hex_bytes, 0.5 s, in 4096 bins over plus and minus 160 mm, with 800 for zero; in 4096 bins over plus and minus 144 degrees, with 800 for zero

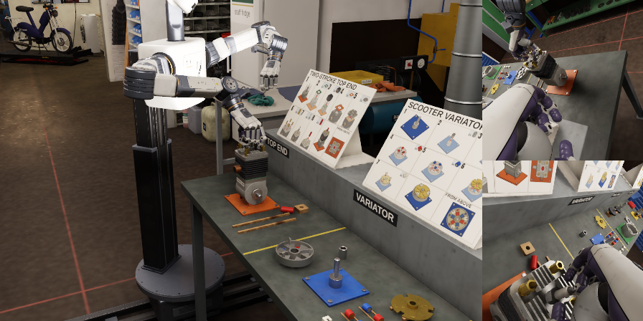R 33 560 1577, 0 100 0, 78 0 -63, 18, tips 17 24 107, 17 70 108, 6 43 74, -10 40 66, -22 39 60. L 105 465 1998, -1 100 0, 36 0 93, 15, tips 17 -26 106, 17 -68 107, 7 -43 74, -10 -40 66, -22 -40 59. Base. Camera 787, 0 36 93, 100 1 0

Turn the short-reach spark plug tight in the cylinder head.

7FF7FA88C8008007F7E2180D8418008097BF7F9800800800800800800800800800800800800800800800D90800800800800800800800800800800800800800800800800800800
